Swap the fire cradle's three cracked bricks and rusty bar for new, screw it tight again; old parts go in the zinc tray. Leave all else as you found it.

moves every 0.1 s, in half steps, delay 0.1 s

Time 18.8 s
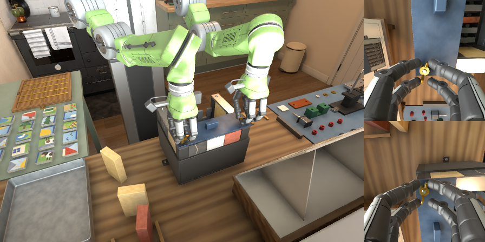C539 R499603361500600500456500590010t518487647i518513646m482513646r482486647e447554417 L550603382500600500456500590010t518513647i518487646m482487647r482513647e521562450

R498472500500560500500r500503499 L498472502500560500500
R496476503500610498500 L498476502500610500500m500501499
R496488503500620500500i500501500r500499500 L496490503500620500500t500501500m500499500
R496498503500622500500i500501501 L496498503500622500500
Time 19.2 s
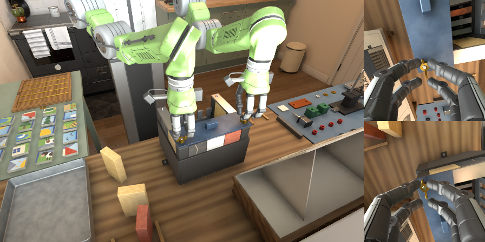C539 R499599361501600500495500600009t518487647i518511646m482513646r482489646e447553416 L550599382500600500494500600009t518512646i518487646m482489646r482513647e521560450

R500498500500622500500 L498498500500622500500m500498501
R498500502500620500500 L498498500500622500500
R498498502500620500500e503508495 L498498502500620500500e498474502
R498498502500622500500 L498498502500620500500
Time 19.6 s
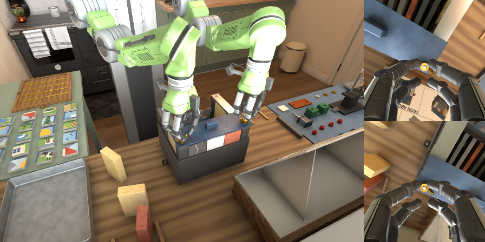C539 R499599361500600500564500577010t518487647i518513647m482513646r482488646e448556416 L550599382500600500564500576010t518513646i518487646m482487647r482513647e520557450

R498498502500622500500 L498498502500622500500
R496500503500620500500 L498500502500622500500
R498498502500620500500 L498498502498620500500
R498498500500620500500 L498498502498620500500
